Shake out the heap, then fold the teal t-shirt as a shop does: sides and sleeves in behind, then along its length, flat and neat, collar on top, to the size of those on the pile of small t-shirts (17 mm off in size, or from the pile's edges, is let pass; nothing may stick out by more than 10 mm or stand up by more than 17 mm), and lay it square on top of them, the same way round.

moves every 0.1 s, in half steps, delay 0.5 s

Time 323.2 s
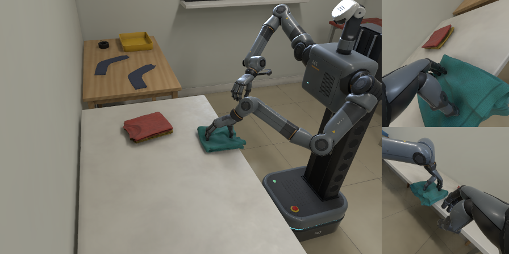C535 R567694593489593465425469442029t517524623i526570625m506569624r485570621e627610688 L535715537497600500600503495094t518508622i528402625m506393625r482393621e638693496

L500496500e496494493
L500490500
L500484500i500499500
L500478500t499504500i501493499
L500472500i501492498
L499468498t499504500i501494498
L499472498i500497499
L502476499
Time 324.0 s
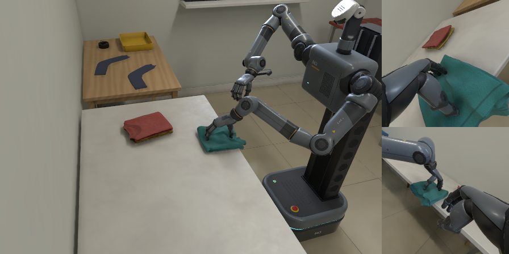C535 R567694593489593465425469442029t517524623i526570625m506569624r485570621e627610688 L535714537497600500600503495094t518508622i528403626m506393625r482393621e637693495

L501480502
L500486500
hold
hold
hold
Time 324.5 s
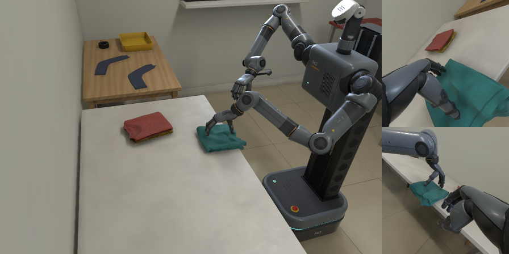C535 R567694593489593465425469442029t517524623i526570625m506569624r485570621e627610688 L535707536497600500600503495096t517513622i529395624m506393625r482393621e635691494

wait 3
L508492499501498502500t500492502i499509501m500505500r500505500
L520484496502496506500t500486502i499515501m500511500r501510500
L530476494504494511500t500486502i499514501m500512500r501511500
L540470493505494515500t500491500i499512500m500512500r501511500
L548468492506492519500i499511500m500512500r501511500
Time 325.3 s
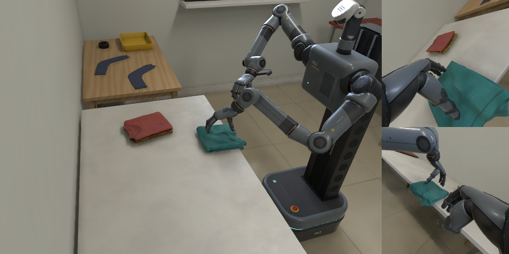C535 R567694593489593465425469442029t517524623i526570625m506569624r485570621e627610688 L535704536497600500600503495096t517513622i529394623m506393625r482393621e634690494

L552470491507490521500i500504500m500512500r501511500
L552478491507490521500t500513498i500504500m500505500r501510500
L550486492507492521500m500505500r500504500
L551494494506492523500t500494500m500500499r500503500
L551502494504492524500t500483501i500503500m500501500
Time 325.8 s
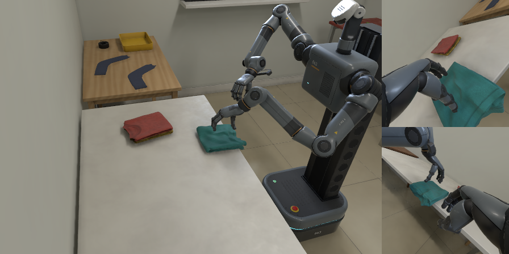C535 R567694593489593465425469442029t517524623i526570625m506569624r485570621e627610688 L541699536489599503599511499074t517498625i527411625m506406625r483405621e640693492

L552508493503494522500t500496500i500501500m500502500
L552514493501496523500t500499499
L551518494500496525500t500496499e597512495
L551522496502494525500t500491499e600506503
L547524495502494525500t500499500i500501500m500501500
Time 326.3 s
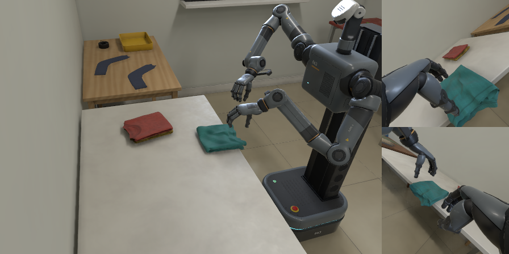C535 R567694593489593465425469442029t517524623i526570625m506569624r485570621e627610688 L555693533467594507594532509071t517505624i527418625m506417624r484418621e658702489

L543528496500494525500t500495500i500504500m500502500
L535530497499496523500t500498500i500501500m500501500
L529532499499496523500t500492500i500502500m500501500
L523536499498496526500t500498500i500497500m500499500
L521544499496498525500
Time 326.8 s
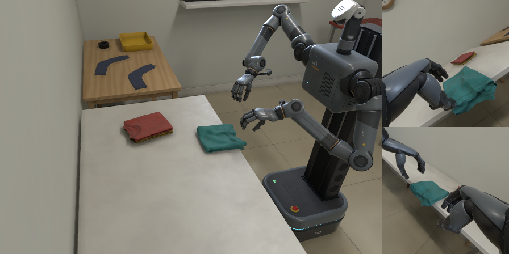C535 R567694593489593465425469442029t517524623i526570625m506569624r485570621e627610688 L569696532446584506584553515056t517492624i527419625m506419625r484419621e684706489

L518550503496498520500
L511550503497498516500
L504540501498500513500e494492458
L502526499499500511500e489494460
L502512499500500506500e493496479
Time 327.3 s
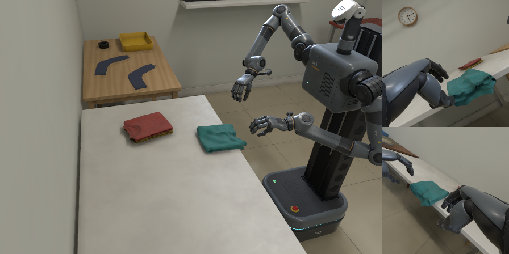C535 R567694593489593465425469442029t517524623i526570625m506569624r485570621e627610688 L577703531427568502568571518049t517486624i526421625m506420625r484419621e709706500

hold
hold
hold
R501502496499502503500t500497500i500502500m500503500r500503500
R503506491497502505500t500492500i501508500m500509500r499509500
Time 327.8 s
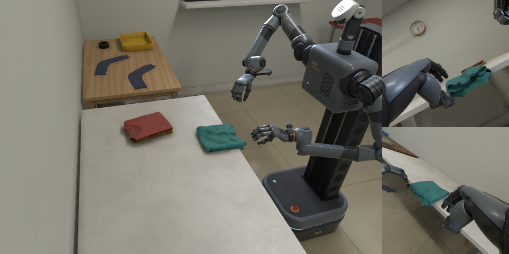C535 R567694593489593465425469442029t517524623i526570625m506569624r485570621e627610688 L580714531418557499556581516051t517487624i527419625m506419625r484419621e714703499

R505510484494504508500t500489500i501511500m500511500r499511500
R503514482494508513500
R503518482492510515500
R504520480492512515500i500501500
R504522475493510517500e515632527
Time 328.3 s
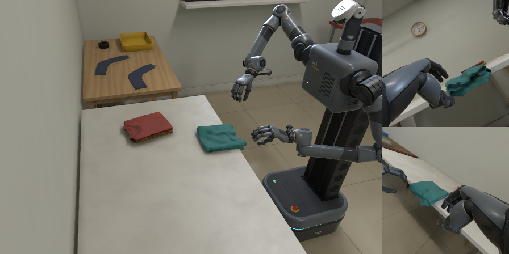C535 R567694593488593465425468442030t517523623i526570625m506570624r485570621e627610688 L580715531417556500555582516051t517487624i527419625m506419625r484419621e713703498

R506522473493510517500e514624510
R508522472493510517500
R508520472493510517500
R506520473491510516500
R506520473491508516500
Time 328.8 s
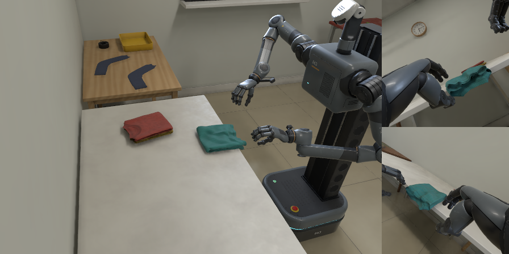C535 R568698588475588460425457450052t517513623i527581625m506581624r484581621e627630694 L580714531417556500555582516051t517487624i527419625m506419625r484419621e713703498

R506520473491508516500
R506520473491510516500
R506522473492510515500
R506522473492510515500
R505520471491510516500
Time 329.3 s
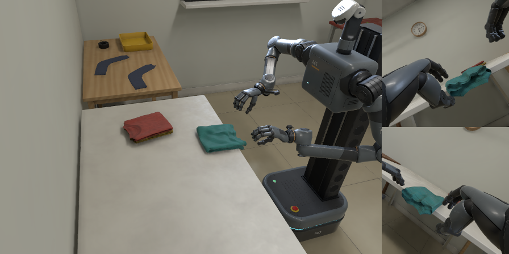C535 R568703581459581457428443460052t517513623i527581625m506581624r484581621e631660694 L580715531417556500555582516051t517487624i527419625m506419625r484419621e713703498

R504520473491510516500e505548465
R503518476492508515500
R504516480494506513500
R505512484494506508500
R503508489497504505500
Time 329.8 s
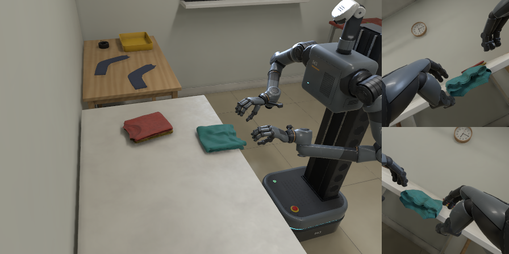C535 R569710573442568456436428473052t517513623i527581625m506581624r484581621e637681685 L580714531417556500555582516051t517487624i527419625m506419625r484419621e713703498

R502504493
hold
hold
hold
hold
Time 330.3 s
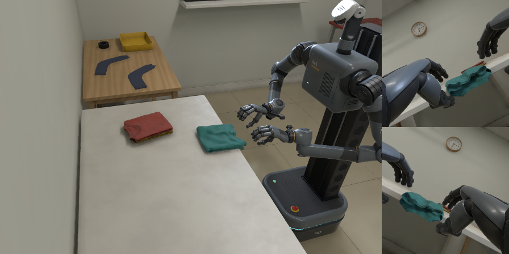C535 R570714567431557456444419484052t517513623i527581625m506581624r484581621e638691677 L580715531417556500555582516051t517487624i527419625m506419625r484419621e713703498

hold
R499502503
hold
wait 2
R497502499499500503500t500495500i500505500m500505500r500505500 L498502501499500503500t500506500i500495500m500494500r500495500
R495504497497500505500t500490500i501510500m500511500r499511500 L496506501497500505500t500511500i501490500m500489500r499490500
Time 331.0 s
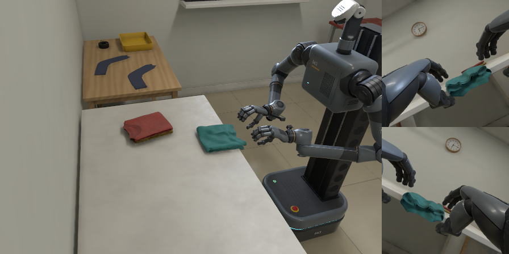C535 R570714566430556457444418484052t517513623i527581625m506581624r484581621e638692676 L580715531417556500555582516051t517487624i527419625m506419625r484419621e713703498

R490508495496500508500 L492512501498500507500
R485510494497500509500t500494500m500506500 L489514499497500509500
R482510491498500513500 L487516498496500512500
R480512492496500514500 L482516497496500514500
R478512490496500514500 L480514498496500514500
R478510490496500514500 L480512498496502514500
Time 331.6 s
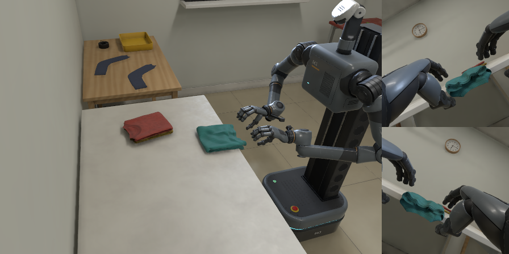C535 R570715566429555456446417484061t517508623i527586625m506586625r484586621e638692675 L580715531416554499554583516061t517492624i527414625m506414625r484414622e712703497

R480508490496500514500 L480510496496502514500
R478506490496500514500 L479508494496500512500
R477504489496500514500 L477506495496500512500
R476502491496500514500 L475504496496500514500
R478502490497500511500 L477502495497500511500
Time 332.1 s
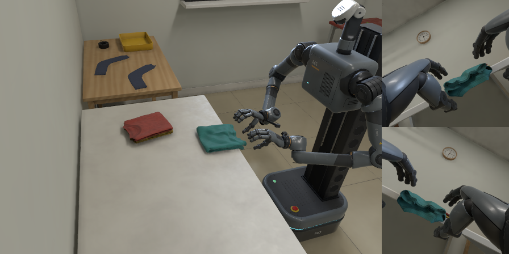C535 R565718564423546455455412487072t516502623i528591625m506592625r483592621e633695671 L576718531411545497544589513073t517498624i528409625m506408625r483409621e704704491

R479502494497500509500 L479500494497500509500
R484500497498500507500 L484500495498500507500
R489500497499500504500 L489500497499500504500
R493500498499500503500
hold
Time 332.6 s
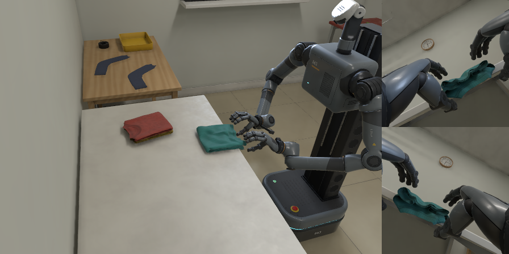C535 R558719561418533453468406491072t516502623i528591625m506592625r483592621e628697665 L570720530406533496532594509073t517498624i528409625m506408625r483409621e694705488

hold
R498502501 L497502499
R496502499 L493502498
R491502497 L489502497
R486502496 L486500496
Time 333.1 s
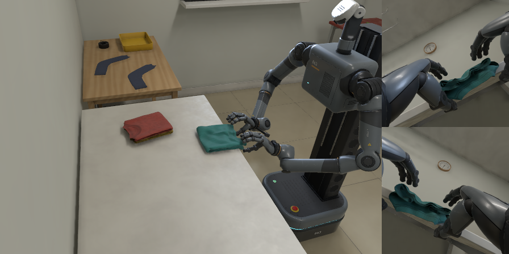C535 R553719560416525453475403493072t516502623i528591625m506592625r483592621e624698662 L565720528403525496525597507073t517498624i528409625m506408625r483409621e689705488

R484500495 L484500495
R481498494 L481500494
R479496492 L479496494
R479494494 L481492494e489504504
R489490497 L488490496e497502503
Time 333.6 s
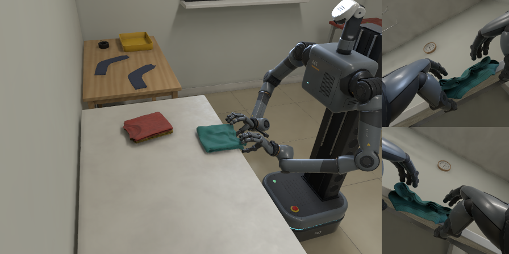C535 R552719560416525453475403493072t516502623i528591625m506592625r483592621e624698662 L564721528403526496525596508073t517498624i528409625m506408625r483409621e688706488

R497486499 L496486499e501500502
R500480500 L500480500
R500478500 L502478499
R500478500 L502478499
R503480501 L503480501
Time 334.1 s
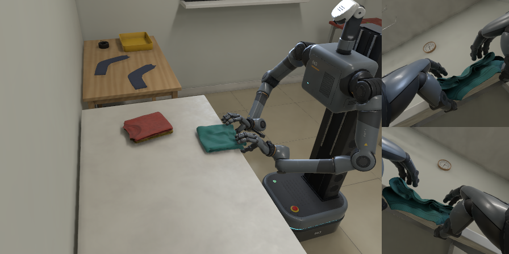C535 R547718558416525453475403493072t516502623i528591625m506592625r483592621e621698659 L558720526403526496525596508073t517498624i528409625m506408625r483409621e684706488

R503482503 L503482501
R504484501 L504484501
R504488501 L504488501
R503492501 L503492501
hold
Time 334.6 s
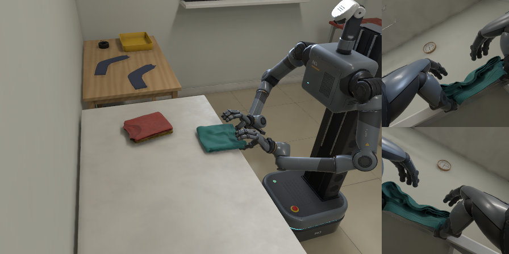C535 R547713558416526453475403493072t516502623i528591625m506592625r483592621e621697661 L558715526403526496526596508073t517498624i528409625m506408625r483409621e685706488

hold
hold
hold
hold
hold
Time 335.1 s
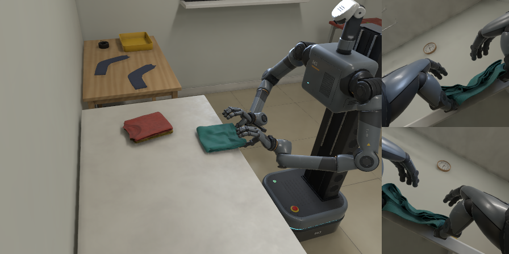C535 R547710558416525453475403493072t516502623i528591625m506592625r483592621e621696663 L559711527403526496525596507073t517498624i528409625m506408625r483409621e686705487

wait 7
Rt500506500i500495500m500495500r500495500 Lt500495500i500505500m500505500r500504500
hold
Rt500506500i500495500m500495500r500495500 Li500505500m500505500r500504500
Rt500505500i500495500m500495500r500495500 Lt500496500i500505500m500505500r500504500
Rt500505500i500495500m500495500r500495500 Lt500496500i500505500m500505500r500504500
Rt500505500i500495500m500495500r500495500 Lt500496500i500505500m500505500r500505500
Rt500504500i500495500m500495500r500495500 Lt500496500i500505500m500505500r500505500
Rt500504500i500495500m500495500r500495500 Lt500496500i500505500m500505500r500505500
Rt500504500i500495500m500495500r500495500 Lt500496500i500505500m500505500r500505500
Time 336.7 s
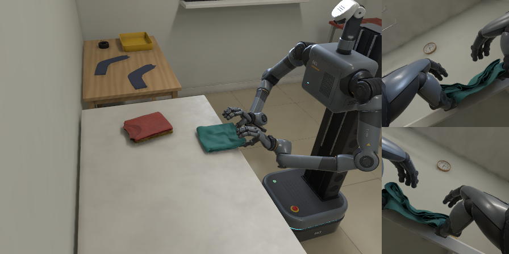C535 R547710558416525453475403493061t516508623i527585625m506586625r484587621e621696663 L559711527403526496525596508063t517494624i527414625m506414625r484413621e686705487

Rt500504500i500495500m500495500r500495500 Lt500496500i500505500m500505500r500505500
Rt500504500i500495500m500495500r500495500 Lt500496500i500505500m500505500r500505500
Rt500504500i500495500m500495500r500495500 Lt500496500i500505500m500505500r501506500
Rt500504500i500495500m500495500r500495500 Lt500496500i500505500m500505500r501506500
Rt500504500i499495500m500495500r500495500 Lt500495500i500505500m500505500r501506500
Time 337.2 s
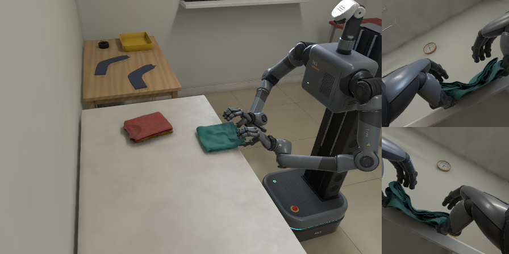C535 R547710558416525453475403493047t517514623i526578625m506578625r485579621e621696663 L559711527403526496525596508050t517488624i526422625m506422625r484420621e686705487

Rt500504500i499495500m500495500r500495500 Lt500495500i499505500m500505500r501506500
Rt500504500i499495500m500495500r500495500 Lt500495500i499505500m500505500r501506500
Rt500504500i499494500m500495500r500495500 Lt500495500i499505500m500505500r501506499
Rt500504500i499494500m500495500r500495500 Lt500495500i499506500m500505500r501506499
Rt500505500i499494500m500495500r500495500 Lt500495500i499506500m500505500r501506500
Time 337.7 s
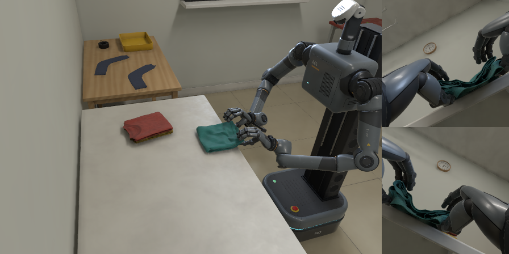C535 R547710558416525453475403493034t517520623i526570625m506571625r485571621e621696663 L559711527403526496525596508036t517482624i526430625m506429625r485429621e686705487

Rt500505500i499494500m500495500r500495500 Lt500495500i499506500m500505500
Rt500505500i499494500m500495500r500495500 Lt500494500i499506500m500505500r500505500
Rt500505500i499494500m500495500r500495500 Lt500494500i499506500m500505500r501506500
Rt500505500i499493500m500494500r500495500 Lt500494500i499507500m500505500
Rt500505500i499493499m500494500r500495500 Lt500494500i499507499m500506500r500505500
